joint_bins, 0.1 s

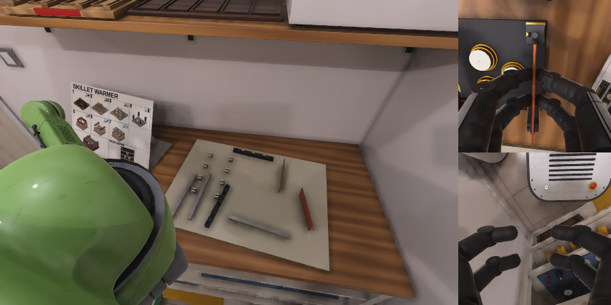R joints -4 -42 -5 134 147 104 62, 172 -189 768, 1 0 -100, 0 100 0, 34, tips 19 -25 130, 18 25 131, -18 25 131, -18 -25 130. L joints 83 36 41 26 131 131 -101, 147 769 985, -1 -1 -100, 86 51 -2, 0, tips 19 6 146, 18 -8 146, -18 -8 146, -18 6 146. Torso joints 752. Base. Head 39 46. Camera 93 54 1600, 54 44 -72, 63 -77 0

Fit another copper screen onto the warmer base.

128 128 128 128 128 128 128 68 128 128 128 128 128 128 128 128 128 128 128 128 128 128 123 130 131 123 131 0 128 128 128 128 128 128 128 128 128 128 128 128 128 128 128 128 128 128
